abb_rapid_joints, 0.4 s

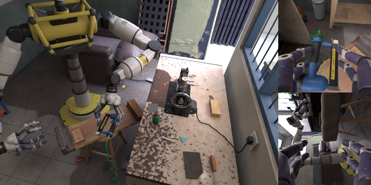R joints 18 39 -17 62 -60 104 -107, 561 -409 537, -19 97 -14, 2 -14 -99, 135, tips 29 -80 235, 29 81 234, -29 80 234, -29 -81 235. L joints 72 36 -88 108 47 -57 135, 779 70 650, 49 -35 -80, -58 -81 -1, 95, tips 30 60 235, 29 -61 235, -29 -68 235, -29 68 235. Torso joints 483. Camera 1637 -139 1797, -64 34 -69, 44 90 3
T_ROB_R: MoveAbsJ [18.4,38.6,-16.7,61.6,-59.6,104.2,-106.7], vmax, fine, tool0;
T_ROB_R: g_MoveTo 135.1;
T_ROB_R: Set_thumb [29.5,-80.2,234.6];
T_ROB_R: Set_index [29.5,80.5,234.4];
T_ROB_R: Set_middle [-29.5,80.4,234.4];
T_ROB_R: Set_ring [-29.5,-80.6,234.9];
T_ROB_L: MoveAbsJ [72.0,35.7,-88.3,107.6,47.4,-57.4,134.9], vmax, fine, tool0;
T_ROB_L: g_MoveTo 95.2;
T_ROB_L: Set_thumb [29.6,60.3,234.9];
T_ROB_L: Set_index [29.5,-60.5,234.9];
T_ROB_L: Set_middle [-29.5,-68.5,234.8];
T_ROB_L: Set_ring [-29.5,67.5,234.9];
Set_torso [482.8];

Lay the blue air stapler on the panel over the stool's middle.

T_ROB_R: MoveAbsJ [18.4,38.6,-16.7,61.5,-59.6,104.3,-106.7], vmax, fine, tool0;
T_ROB_R: g_MoveTo 135.5;
T_ROB_R: Set_thumb [29.5,-80.8,234.8];
T_ROB_R: Set_index [29.5,80.8,235.0];
T_ROB_R: Set_middle [-29.5,80.6,235.0];
T_ROB_R: Set_ring [-29.5,-80.2,234.9];
T_ROB_L: MoveAbsJ [66.0,37.2,-90.9,115.5,37.2,-59.7,142.6], vmax, fine, tool0;
T_ROB_L: g_MoveTo 95.5;
T_ROB_L: Set_thumb [29.6,60.4,234.9];
T_ROB_L: Set_index [29.5,-60.6,235.0];
T_ROB_L: Set_middle [-29.5,-11.9,222.3];
T_ROB_L: Set_ring [-29.5,13.1,222.4];
